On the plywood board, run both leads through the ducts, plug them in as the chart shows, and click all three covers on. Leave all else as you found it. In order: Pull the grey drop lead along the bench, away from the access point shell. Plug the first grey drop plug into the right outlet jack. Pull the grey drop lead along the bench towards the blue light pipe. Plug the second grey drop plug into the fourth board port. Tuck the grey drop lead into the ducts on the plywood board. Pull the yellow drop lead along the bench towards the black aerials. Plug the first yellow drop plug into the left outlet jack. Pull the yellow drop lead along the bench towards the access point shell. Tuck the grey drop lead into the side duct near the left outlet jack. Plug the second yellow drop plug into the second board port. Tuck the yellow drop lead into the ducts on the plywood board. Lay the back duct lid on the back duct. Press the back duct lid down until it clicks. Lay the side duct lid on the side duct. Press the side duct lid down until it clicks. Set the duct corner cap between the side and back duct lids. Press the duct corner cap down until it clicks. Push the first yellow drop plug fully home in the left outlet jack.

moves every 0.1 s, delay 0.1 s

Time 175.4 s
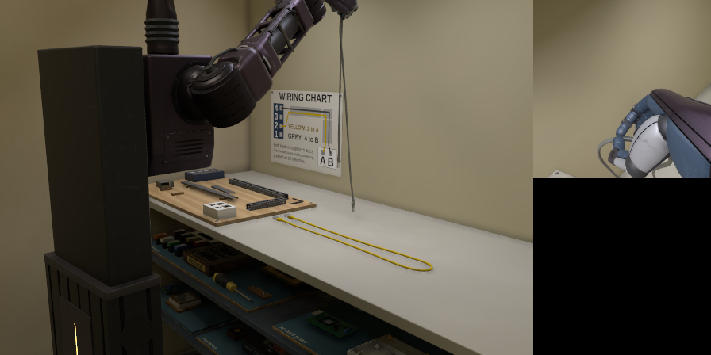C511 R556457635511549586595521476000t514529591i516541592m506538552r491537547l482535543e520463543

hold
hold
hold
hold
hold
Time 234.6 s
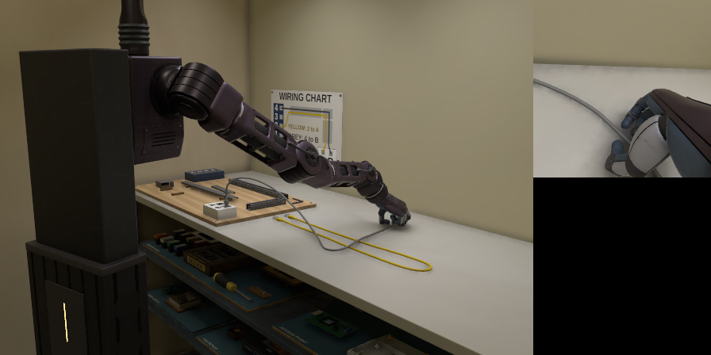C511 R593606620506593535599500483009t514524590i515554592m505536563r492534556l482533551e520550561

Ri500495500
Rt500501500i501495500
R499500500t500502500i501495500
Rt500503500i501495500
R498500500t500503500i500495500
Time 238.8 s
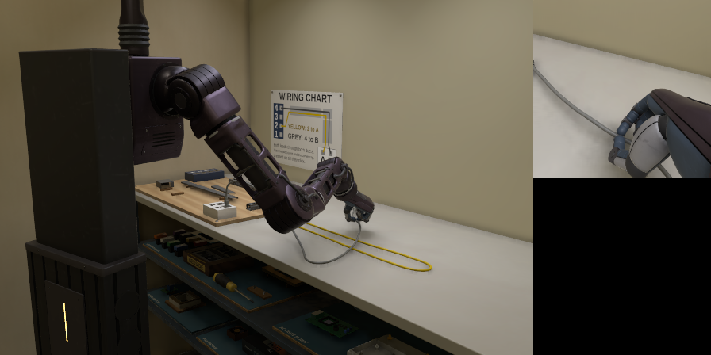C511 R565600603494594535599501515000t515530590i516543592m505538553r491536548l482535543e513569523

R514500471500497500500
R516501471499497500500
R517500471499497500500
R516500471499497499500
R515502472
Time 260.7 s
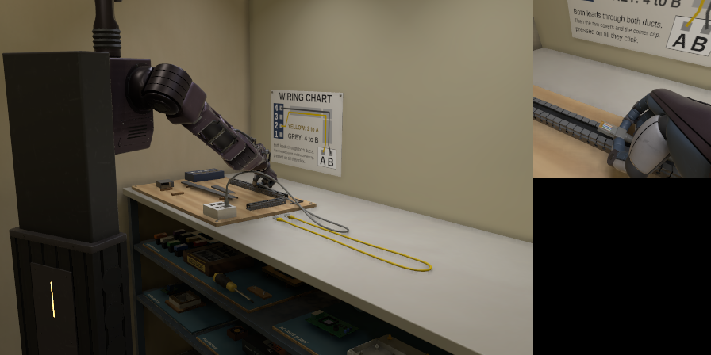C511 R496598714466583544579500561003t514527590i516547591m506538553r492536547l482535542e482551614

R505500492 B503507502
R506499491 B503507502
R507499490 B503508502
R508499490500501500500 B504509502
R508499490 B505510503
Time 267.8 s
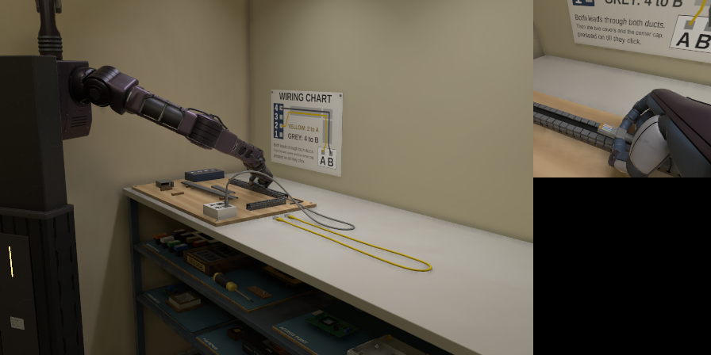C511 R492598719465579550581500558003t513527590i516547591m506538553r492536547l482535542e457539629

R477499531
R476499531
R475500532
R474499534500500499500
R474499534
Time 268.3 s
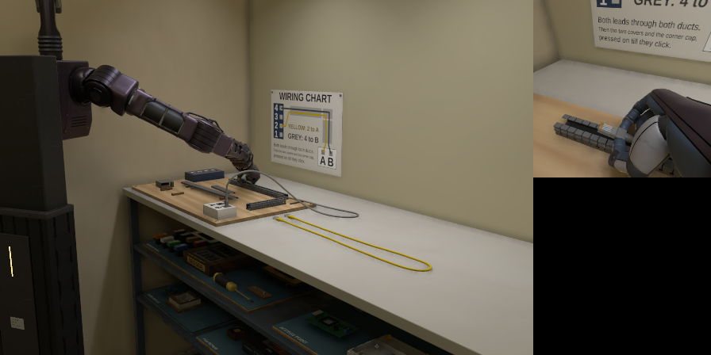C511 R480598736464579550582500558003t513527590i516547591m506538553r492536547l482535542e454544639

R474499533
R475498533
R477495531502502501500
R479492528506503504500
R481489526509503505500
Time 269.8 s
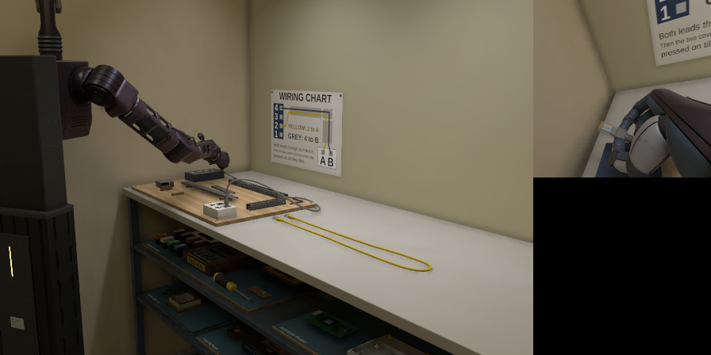C511 R450589784462554576589500545003t514527590i516547591m506538553r492536547l482535542e428556676

R495498506t505526482i505477481
R499498500500501500500t504523486i504480486r500500499
Rt504519489i504484489m500500499l500501500
Rt503516492i503486492
R499500500500500499500t503517491
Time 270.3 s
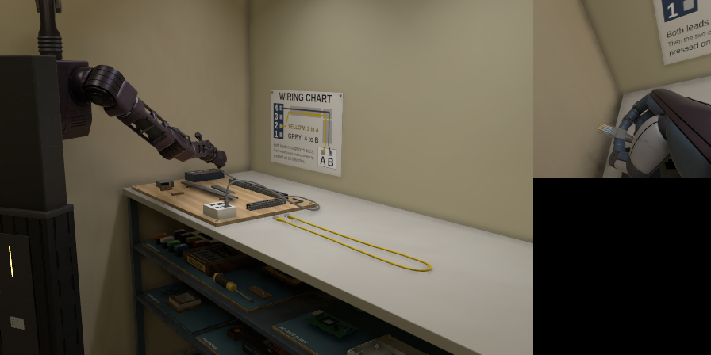C511 R448588789463550578591500543003t513527591i516546591m506538552r492536547l482535542e424555681

R499498499498498493500
R499497498495495486500
R499496497494494483500
R499496497494495483500
R499497497494495483500
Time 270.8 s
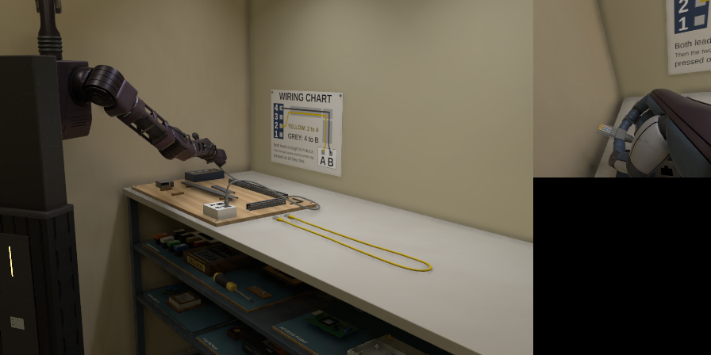C511 R448588789468560573587488548003t513527591i515546592m506538552r492536546l482536542e425554681

R499497498494494483500e507496498
R499496498494494483500
R499496497494494483500
R499497497494494483500
R498497498494495483500
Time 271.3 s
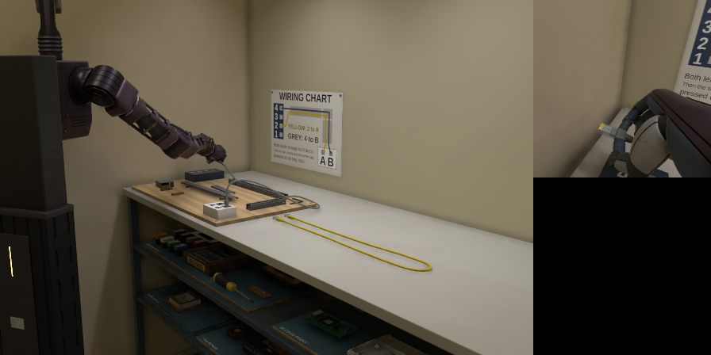C511 R448587787483576563575468558003t513527591i515547592m506538552r492536546l482536542e427553680

R498497498494495482500
R499496498494494483500
R499497497494494483500
R498497497494495483500
R498497498494495483500
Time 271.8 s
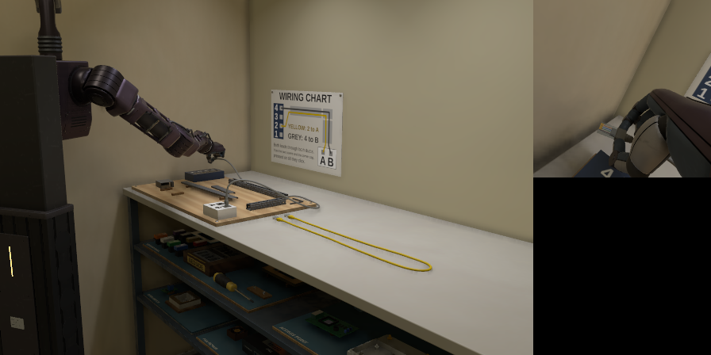C511 R449586786502585553556455570003t513527591i515547592m506538552r492536546l482536542e429552679

R498497498494494483500
R498497497494494483500e506494500
R499498497494494483500
R499498497494494483500
R498498498494495483500
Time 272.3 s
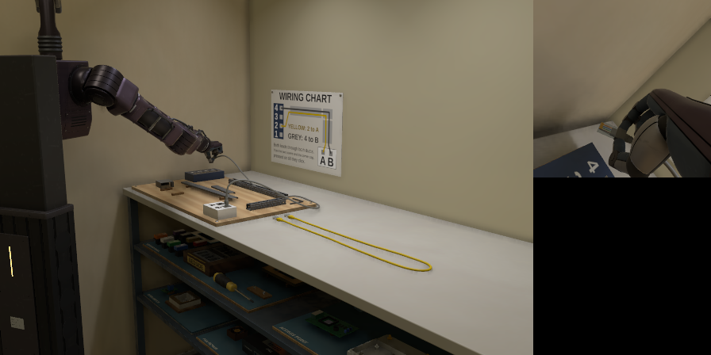C511 R449585784524586545533449579003t513527591i515547592m506538552r492536546l482536542e431550679

R498498498494495483500
R498498497494494482500
R498498497494494482500
R498498497494495483500
R498499497494495483500
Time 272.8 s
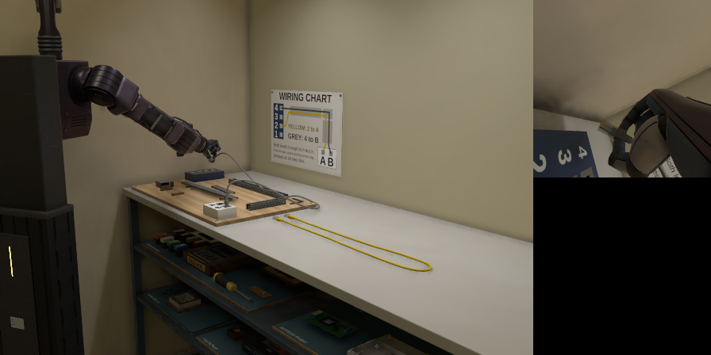C511 R450584783547579540508452587003t513527591i515547592m506538552r492536546l482536542e432549679

R498499497494494483500
R499498498494494483500
R499498497494495483500
R499499497493495483500t503519489i504483487m500500501l500499501e504495501
R499499497493495483500t502518490i504484488
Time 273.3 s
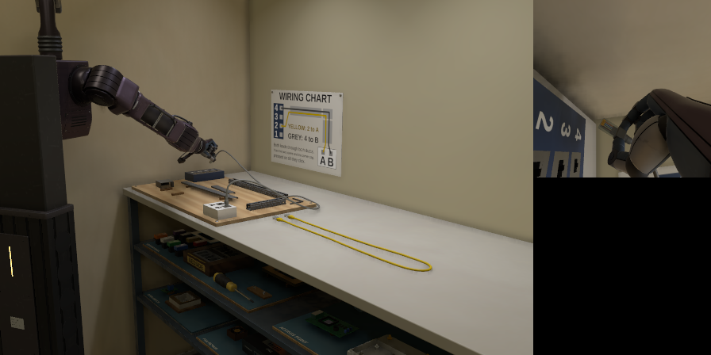C511 R450584782564567537487461591003t514527591i515547592m506538552r492536546l482536542e433548679

R499499497494494483500t502521488i504481486
R498499497494494483500t503523486i505479484
R498499497494494483500t503526483i505478481
R499499497494495483500t504528480i506476478
R499499496494495482500t505530478i507474476
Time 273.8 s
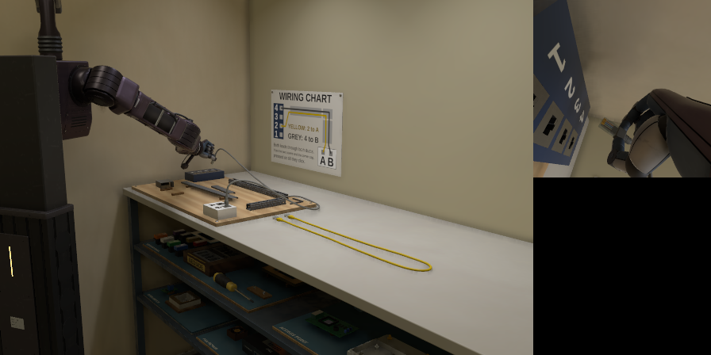C511 R451583780580547538467481592002t515527591i516546592m506538553r492536546l481535543e435547679

R499499497494495483500
R500499497494494483500t504529478i507474475
R500500497494494483500t504528478e504495501
R499504497494495485500
R499508498495497488500
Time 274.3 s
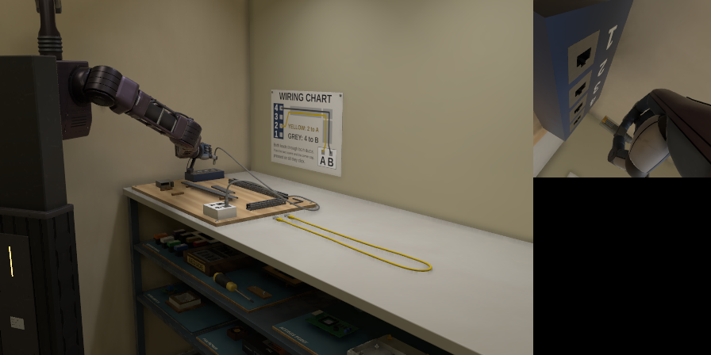C511 R452582779587524543455503589001t515529590i515548592m506538553r492536546l481535543e436546678

R498507499497498493500t503526480i507472474
hold
R498500499t503525482i508471473
hold
hold
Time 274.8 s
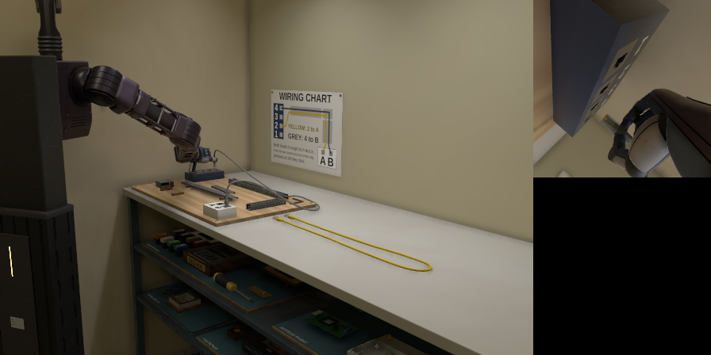C511 R452585779588516545453512587000t516531589i515549592m506538553r492536546l481535543e436546679

hold
hold
R506500502497496506500
R512500505493492512500t502525483i508471472
R516500507491491515500
R515500507491491515500
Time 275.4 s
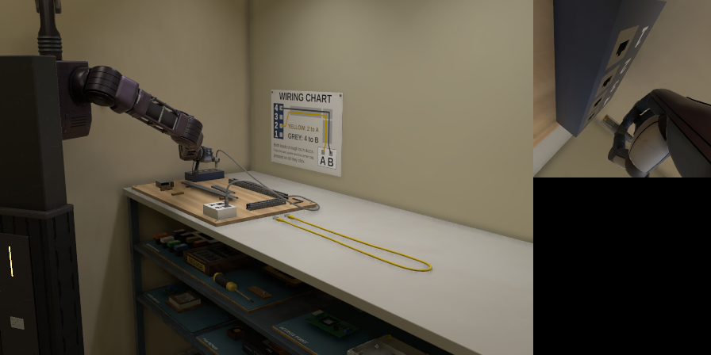C511 R454585780583526549447512584000t515531589i515549592m506538553r492536546l481535543e438543678

R514501507491490515500
R514501506492491515500
R511504505494494511500
R506509503497496506500
R501508501
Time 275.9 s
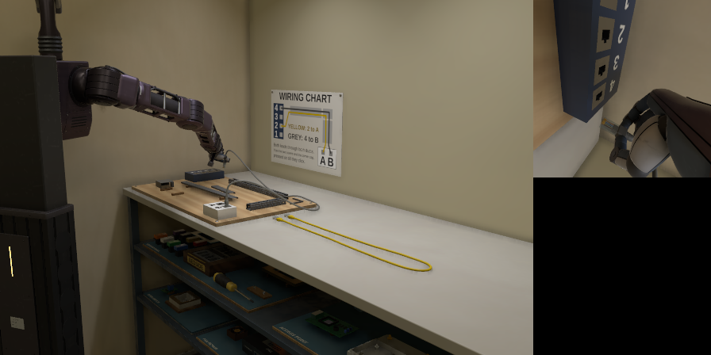C511 R461587783566551555433508574000t514531589i515549592m506538553r492536546l481535543e439531685

hold
hold
hold
hold
R497499498t504523485i507473474
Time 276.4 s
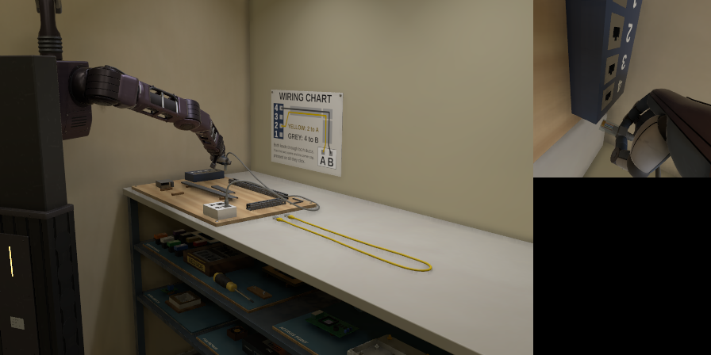C511 R462590784563554556431507572000t513531589i515549592m506538553r492536546l481535543e436532687

R495499497t503520489i506475479
R495499496t503515492i505478483l500500499
R495499496t503512495i504482488
R495499497t503513494i503485490
R494499497t503514494i502488493l501500500
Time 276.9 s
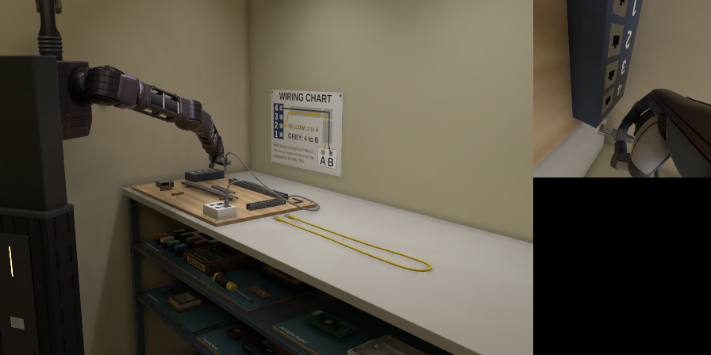C511 R461590783563554555431507572003t511526592i516545590m506538553r492536546l481535542e438532685

R494499497t503514493i502490494
R495499496t503513494i502490495
R496499497t502511495i501492495
Rt503508496i501495497
Rt502507497i500496498m500500501r500500501l500500501
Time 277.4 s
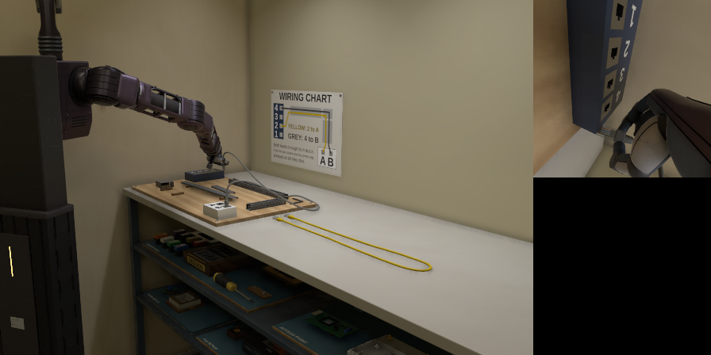C511 R459590781563554555431507572004t511526592i516545591m506538553r492536546l482535542e440532683

Rt503508496i499495497
Rt502507497
Ri501495497m500499501r500499501l501500501
R499499499t500507497r500499501
R499499498m500499501r500499501
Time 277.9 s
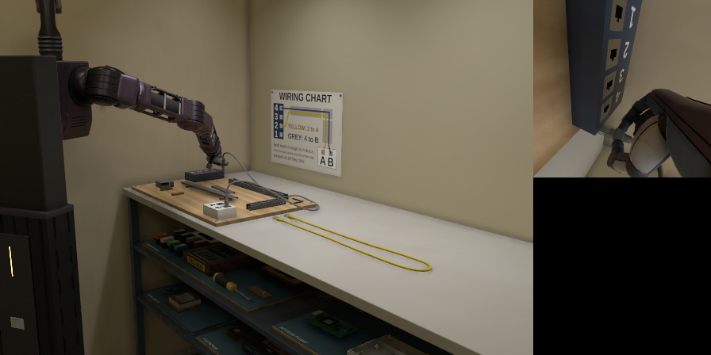C511 R459590781563554555431507572004t514526592i516547592m506538554r492536547l482535543e440532683

hold
hold
hold
hold
Rt500508496i501493496m500500501r500500501l500499501
Rt501513494i502489494
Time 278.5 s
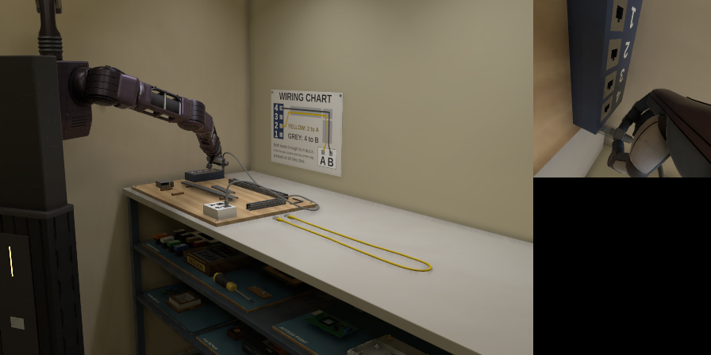C511 R459590781563554555431507572004t514526592i516547592m506537554r492535548l482535544e441532683

Rt502518490i503485490
Rm500501499r500501499l500501499
Rm500501498
Rr499501498
Rt502516492l500500499
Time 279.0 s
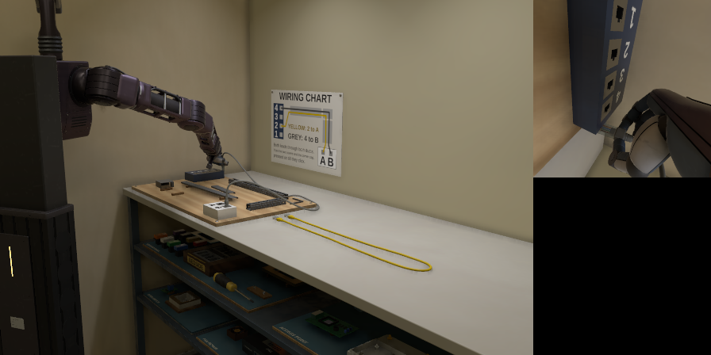C511 R459590781563554555431507572003t513527591i516547592m506538554r492536548l482535544e441532683

hold
hold
R498495500
R499492500
R500489500t502518490i503483488m500500499
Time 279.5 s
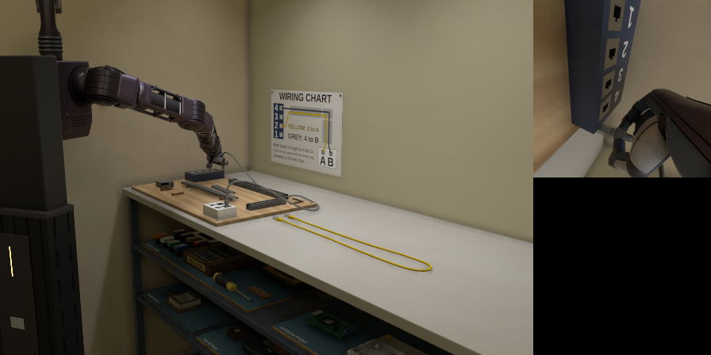C511 R459589781563554555431507572003t513527591i516547592m506538553r491536547l482535543e441532683

R500490499t502516492i503485490
R499493499t503519489i504482488
Rt503518490i503484489
Rt503521488i504481487
Rt503520488i504482487r500500499
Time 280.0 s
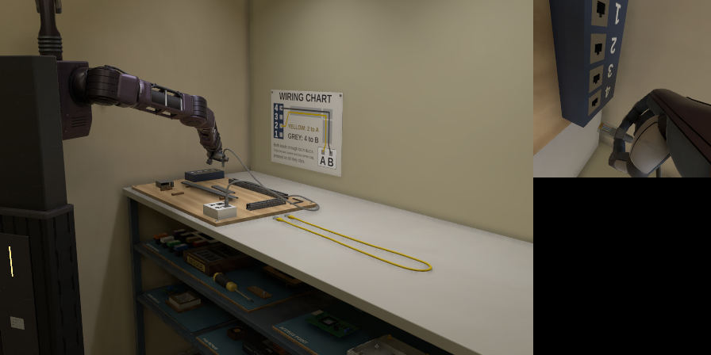C511 R459586781563554555431507572003t513527591i516547592m506538552r491536547l482535543e442528682

Rt503521488
Rt504523485i505480484
R495500499501501497500t505527481i506477479
R491501497504504491500t506529478i507475476
R490500496506506487500t506528479i507475478
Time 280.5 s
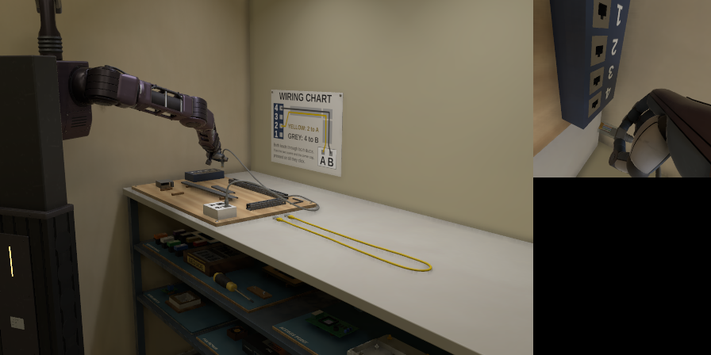C511 R459586781564553555431508572002t513527591i516546591m506538552r491536547l482535543e442529682

R491498495508508485500t505524484i506478483
R490498495508508485500t503520488i504481487m500501499r500501499l500501499
R489499495508507485500t503518489i504483488e490521495
R489501496507506486500t504521486i505480485
R490503496506506487500t504524483i505478482m500499501
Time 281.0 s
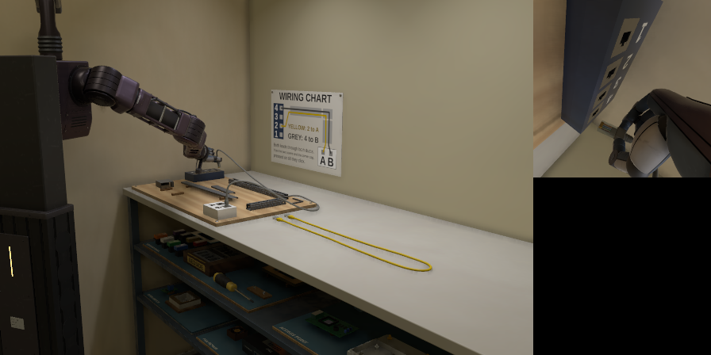C511 R454586779582525551445514582003t513527591i516546592m506539552r491537546l481536542e439544676

R492503497504505491500t504527481i506477480r500500501l501499501
R495501498502502495500t505529478i507475477
Rt506529477i507474476
Rt506529477
R499499500500500500500
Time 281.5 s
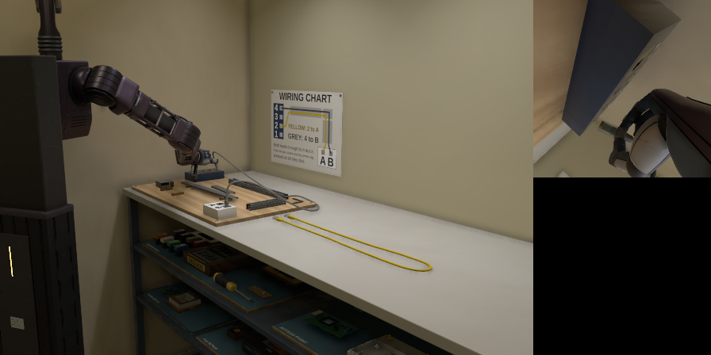C511 R452586777587514547451515586002t514528591i516547591m506538553r491537547l482535543e435549676

hold
hold
hold
R498502499500499495500
R498504498501498491500
R498503498501499493500
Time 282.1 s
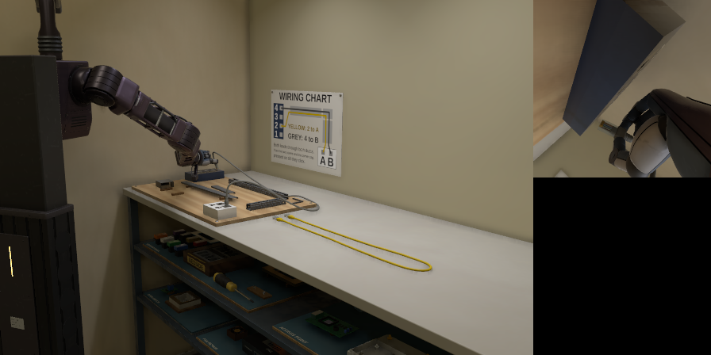C511 R452587778587510548451517585001t514529591i515547592m506538553r491537547l482535543e435549677

R499501499500500497500
hold
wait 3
R499500500
R499502500
hold
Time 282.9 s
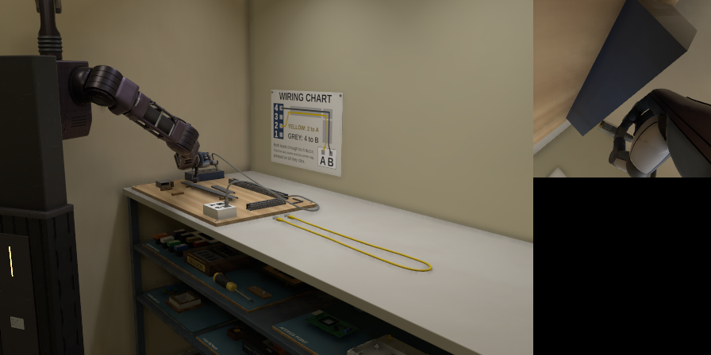C511 R452587777587506549451518585001t514529591i515547592m506538553r491537547l482535543e434550677

hold
hold
hold
R497500500499500500500
R495500500499500501500
